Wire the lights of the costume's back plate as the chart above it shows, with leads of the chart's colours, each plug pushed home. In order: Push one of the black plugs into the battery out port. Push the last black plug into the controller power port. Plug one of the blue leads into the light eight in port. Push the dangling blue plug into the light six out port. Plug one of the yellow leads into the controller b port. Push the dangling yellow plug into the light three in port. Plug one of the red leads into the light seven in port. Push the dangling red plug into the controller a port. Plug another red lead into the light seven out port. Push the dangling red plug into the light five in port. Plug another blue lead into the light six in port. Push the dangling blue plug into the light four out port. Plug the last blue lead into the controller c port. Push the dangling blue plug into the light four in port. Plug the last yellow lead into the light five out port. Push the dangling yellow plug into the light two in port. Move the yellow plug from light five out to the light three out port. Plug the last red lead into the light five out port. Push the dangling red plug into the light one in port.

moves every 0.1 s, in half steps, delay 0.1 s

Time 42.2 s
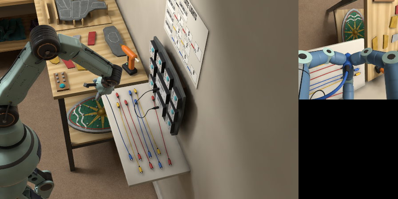C548 R458854578473588539534471589007t500487631i509505631m489506631e415744534

R501420426474534485500
R499418427480538483500
R498418425484544484500
R499420427488548483500
R500418424493550479500
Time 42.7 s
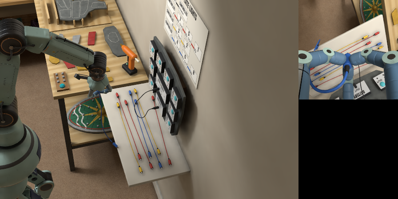C548 R458833557499596527562480576007t500487631i509505631m489506631e389731524

R498420425498552480500
R498420425501554479500
R500422424503556476500
R502430422505558477500i481490483m520487480
R505444418508558480500
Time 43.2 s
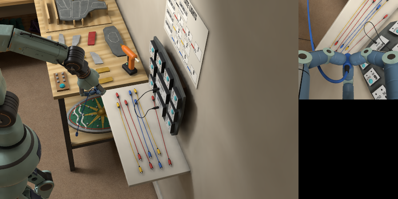C548 R459811536531593521585463537007t500487631i509505631m489506631e360727519

R508492424513560489500
R512548441523556499500
R515582470533550498500
R516594492535546491500
R520600504523544488500
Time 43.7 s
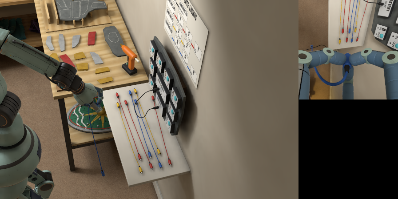C548 R463818522547586520588456482007t500487631i509505631m489506631e355728522

R530602509508538491500
R541602516492532494500
R551598519484528495500
R558592523480526490500
R563584524478522484500
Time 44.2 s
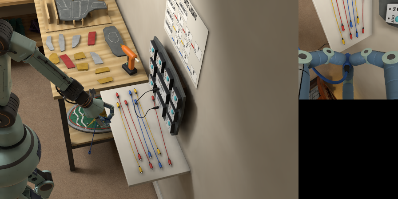C548 R474846524558582502574449455007t500487631i509505631m489506631e378728520

R570578527480518473500
R575572528485514461500
R580566531498506450500
R581554530514494447500
R581542528531482448500
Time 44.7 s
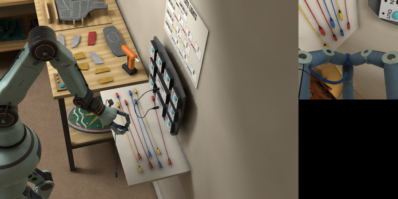C548 R495865530579559486547426452007t500487631i509505631m489506631e414743531

R580530526541472451500
R587520528544464454500i482490484
R592510529541462457500
R582506526527470466500
R571504523515478474500
